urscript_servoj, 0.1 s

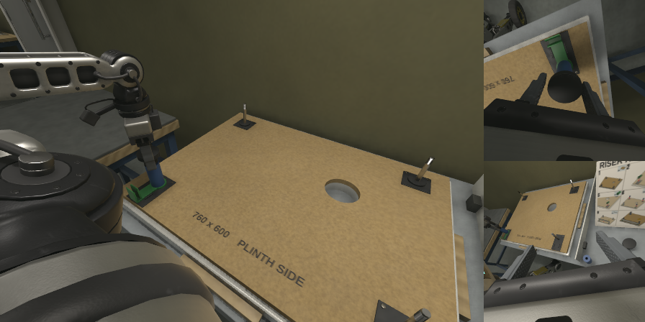R joints 91 108 -50 134 -45 66 0, 297 -258 1137, 52 62 -58, 63 -74 -22, 110. L joints 70 121 -78 112 -83 81 154, 204 550 902, 0 1 -100, 30 95 1, 62. Torso joints 346. Base. Head 50 38. Camera 95 66 1232, 51 60 -62, 77 -64 0
servoj([1.5969, 1.8864, -0.8773, 2.3319, -0.7786, 1.1578, 0.0014]) # right
rq_move(0) # right
servoj([1.2173, 2.1084, -1.3550, 1.9549, -1.4465, 1.4185, 2.6921]) # left
rq_move(112) # left
set_torso([0.346])
set_base([0.000, 0.000, 0.0000])
set_head([0.8722, 0.6637])

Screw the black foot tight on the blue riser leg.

servoj([1.5972, 1.8875, -0.8780, 2.3317, -0.7778, 1.1579, 0.0001]) # right
servoj([1.2175, 2.1089, -1.3547, 1.9558, -1.4465, 1.4188, 2.6921]) # left
rq_move(145) # left
set_base([0.000, 0.000, -0.0003])
